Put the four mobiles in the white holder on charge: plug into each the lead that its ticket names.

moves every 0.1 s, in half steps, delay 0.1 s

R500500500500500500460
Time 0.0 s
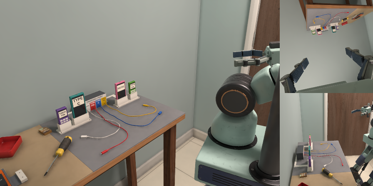C524 R592570471406514533467496406138e638528369

R497500500502498494460
R493502502507496485460
R485506506515490471460
R477508507523482455460
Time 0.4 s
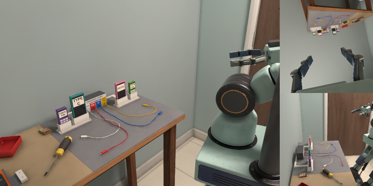C524 R591570471407520531469503405105e637526369

R467512510530476442460
R459514511534470435467
R453518514532466434500
R448520517532462434500e452446526
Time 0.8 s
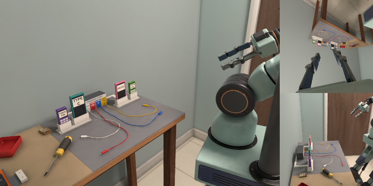C524 R584573473418553522496533406050e629516373

R444522517531456435500
R444522517528454438500
R442526518527450440500
R442526518525446443500
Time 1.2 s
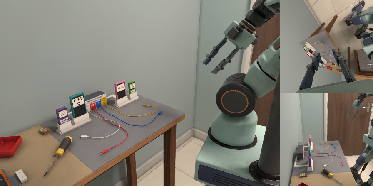C524 R571577477446583515545543422050e618504380

R444526519521444445500
R444528519518442445500
R444530517515440446500e428464558
R445530518514436447500
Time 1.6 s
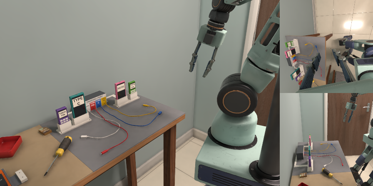C524 R559583482480597512587523457050e604494392

R447530519508434451500
R448532517504434452500
R448536517503432454500
R448536517500430454500
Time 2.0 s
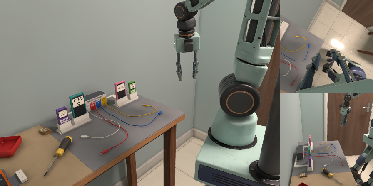C524 R547590486512598516599487507050e582487404

R450536519496430456500
R450538519495430458500
R451542517492428458500
R454542517488428460500
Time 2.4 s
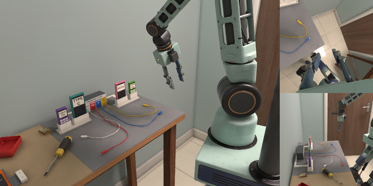C524 R536598490533591526572458555050e555488409

R455546515485428460500
R458548515484428462500
R459548513482428465500
R462550513480428467500
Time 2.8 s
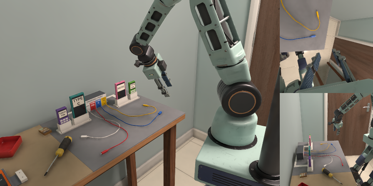C524 R526609493543582537518452586050e535494411

R467552512478426467500
R473550509476426469500
R479548507475426470500
R483544505474426472500
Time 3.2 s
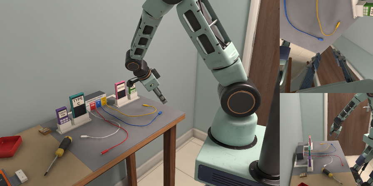C524 R519619496540579547459470586050e524499414

R488538503474430475500
R493532502476438479500
R497526500482452484500
R497520500489468491500
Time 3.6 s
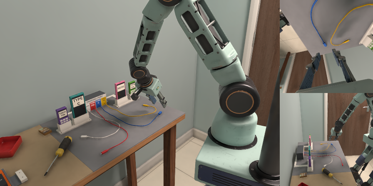C524 R516627496531580551419495558050e523501418

R498514499494484495500
R500508500e492504497
hold
hold
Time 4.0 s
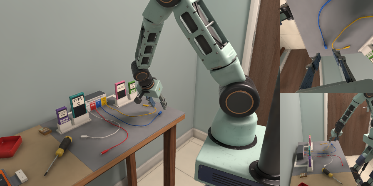C524 R516630496529581551413500549050e522501419

R500500500500500500500
R500500500
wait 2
R500500500500500500476
R500506503
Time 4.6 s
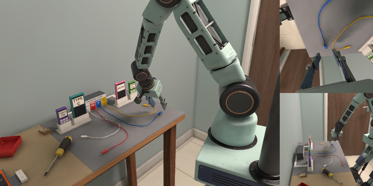C524 R516630496529581551413500549050e522501418

R502512504
R502520507
R502528507
R502530507
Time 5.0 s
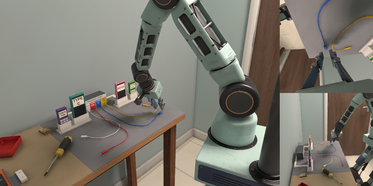C524 R516633497529581551413500549026e520503419

R501528506499500502490
R500520503
R500512500
R500504500
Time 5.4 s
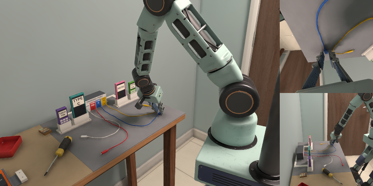C524 R517639498528582550413500549016e515507421

hold
hold
R500500500500500500484
hold
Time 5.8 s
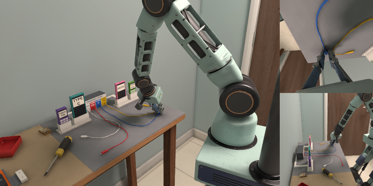C524 R517639498528582550413500549016e515507421

hold
hold
hold
hold
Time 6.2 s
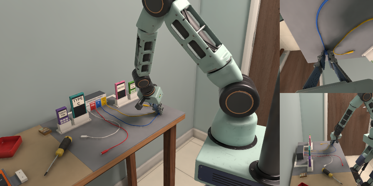C524 R517639498528582550413500549011e515507421

hold
hold
R500490500
R498478499502502501500
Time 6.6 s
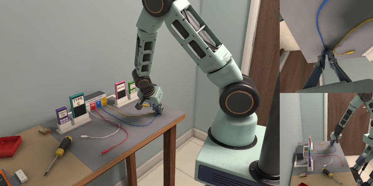C524 R516638498528582550413500549010e515507421

R492462501505506507500
R482446504510510513500
R468432508519520525500
R454424510526530538500
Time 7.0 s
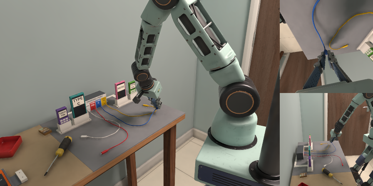C524 R513627499524581554418487556010e523501416

R439422510528534548500
R427422511528536555500
R420426514522536559500
R415432514520534562500
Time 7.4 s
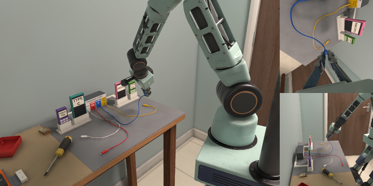C524 R500612501510576564444452567010e529496409

R411436516515534565500
R408440514508532567500
R406444512502530568500
R403448510498528570500
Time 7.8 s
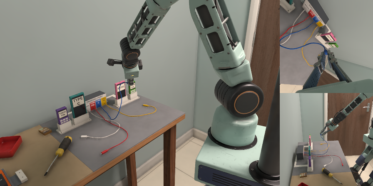C524 R478597504488571570498429571010e532494403

R399452509493526571500
R397456508488524570500
R397462505482522568500
R394468498478522567500
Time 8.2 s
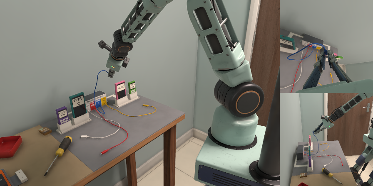C524 R459588505468565569540444572010e530495401

R393474490472520564500
R394482482470516560500
R402494469473512550500
R413508452477508535500
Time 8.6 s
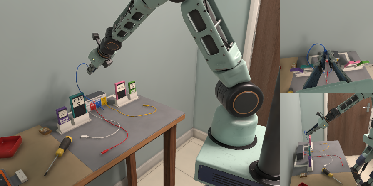C524 R433583501447559560569489572010e524498405

R437524438487506520500
R459536432
R481538437500500503500
R497538449
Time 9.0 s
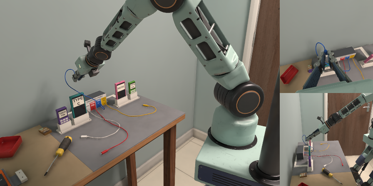C524 R424589489443558558571500570010e518502398

R504534465
R505528478
R504520488
R505512497
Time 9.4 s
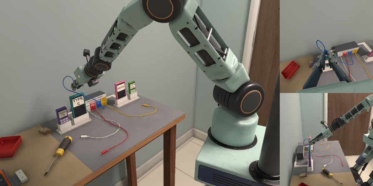C524 R424596482442558558571500570010e514506388

hold
hold
R498500499
hold
hold
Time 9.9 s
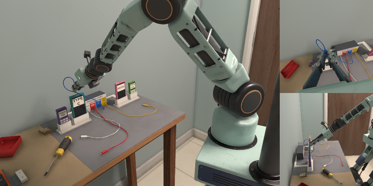C524 R424597482442558558571500570010e513507387

hold
R500504503
R502506504500502500500
R501510506
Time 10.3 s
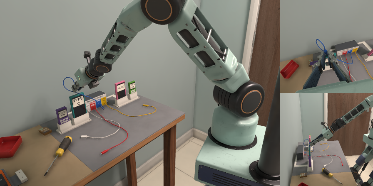C524 R424597482443558558571500570010e513507387

R500510503500502500500
R500512503
R500510500
R500510500
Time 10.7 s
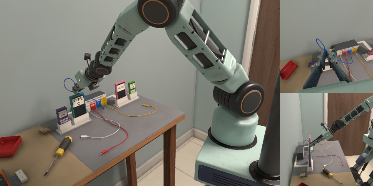C524 R424600483443558559572500569010e510509387

R500508500
hold
R500506500
hold
R500506500
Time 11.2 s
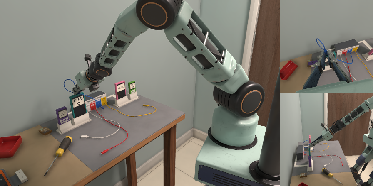C524 R424600483443557559572500570010e510510386

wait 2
R500512500
R500518500497500498500
R501526498
R501528498
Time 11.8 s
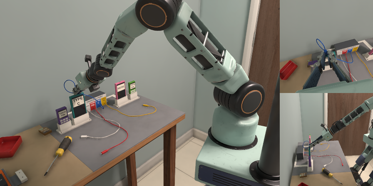C524 R424601483443557559572501570010e509510386

R501530498497500495500
R501530498
R500532500
R501530498
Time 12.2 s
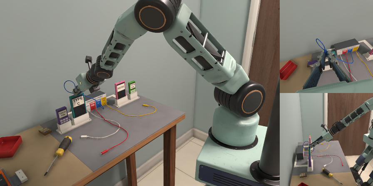C524 R424602483442556559572501570010e508511386

R501522498
R500514500497500495500
R500506500
R500500500
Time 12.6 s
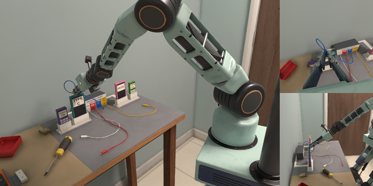C524 R424602483443557559572500570010e509511386

R500498500498500499500
R500496500
R500496500
hold
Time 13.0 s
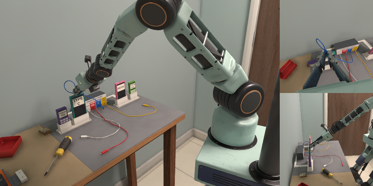C524 R425601482443558558572500570010e510510387

hold
hold
R500502500
R500504500500500500517
hold
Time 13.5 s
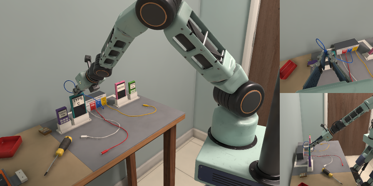C524 R424602483443558558572500570012e509510387

hold
hold
hold
R500502500
hold
